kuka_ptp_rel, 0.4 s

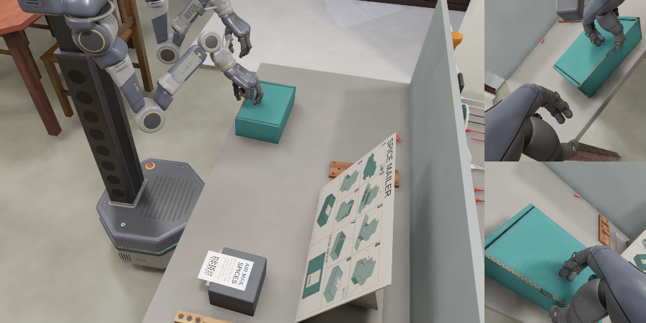R joints -13 21 -28 103 -19 -95 44, 459 -19 89, 2 0 -100, 99 -14 2, 44, tips 15 17 125, 24 76 126, 7 77 126, -10 40 66, -21 39 60. L joints 14 9 -3 130 22 -106 -24, 384 190 139, 0 0 -100, -91 43 0, 32, tips 15 -24 124, 24 -70 125, 6 -70 126, -9 -40 66, -21 -39 60. Torso joints 588. Base. Camera 656 -1137 942, -13 69 -72, 98 18 -1

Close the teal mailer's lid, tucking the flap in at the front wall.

R: PTP_REL {A1 0.12, A2 -0.19, A3 0.25, A4 -0.92, A5 0.61, A6 0.56, A7 -0.05}
R: GRIP(42.8)
R: SET_middle({middle_x -0.5, middle_y -1.7, middle_z -0.3})
L: PTP_REL {A1 -0.03, A2 0.13, A3 -0.02, A4 -0.15, A5 -0.03, A6 0.00, A7 0.04}
L: GRIP(31.5)
